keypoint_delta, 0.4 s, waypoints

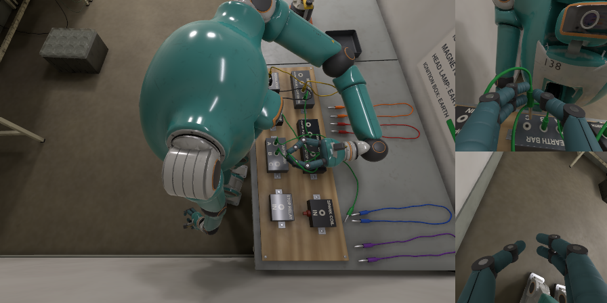R -274 1220 99, -62 74 25, -15 -43 89, 17, tips 0 -18 145, 12 16 146, -12 16 146. L 168 645 236, -99 10 -1, -2 -9 100, 5, tips 0 10 145, 12 -10 146, -12 -13 146. Base. Camera 1580, -5 93 36, 100 5 0

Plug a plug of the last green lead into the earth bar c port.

R501500500500502496499498504t500500500i500500501m500500501 L480537506499487495498481504t500487494i500511495m500512496 B500500500
